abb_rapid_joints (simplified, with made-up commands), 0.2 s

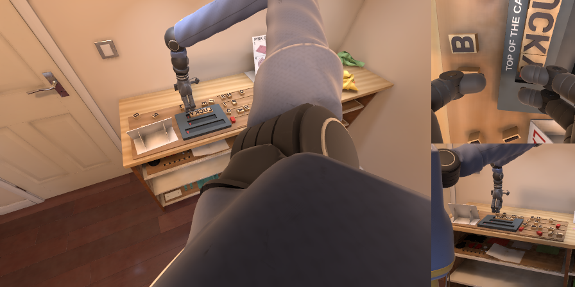R joints -50 112 25 100 -60 9 -29, 641 -664 66, 1 0 -100, -82 57 -1, 38, tips 0 -32 159, 15 29 160, -15 29 160. Torso joints 740. Base. Head -59 51. Camera 92 -75 710, 33 -53 -78, -86 -52 0
MoveAbsJ [-49.8,112.2,24.8,100.4,-60.5,8.5,-28.6], v10, fine, tool0;
g_MoveTo 38.3;
Set_thumb [0.0,-31.6,158.7];
Set_index [15.2,29.2,159.9];
Set_middle [-15.2,29.3,159.9];
Set_torso [740.0];
Set_base [0.0,0.0,0.0];
Set_head [-58.8,50.9];

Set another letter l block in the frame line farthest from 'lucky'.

MoveAbsJ [-53.9,117.0,25.4,93.9,-57.1,12.9,-33.0], v300, fine, tool0;
g_MoveTo 38.7;
Set_thumb [0.0,-31.3,158.8];
Set_index [15.2,29.4,159.9];
Set_middle [-15.2,29.4,159.8];
Set_head [-58.7,50.9];
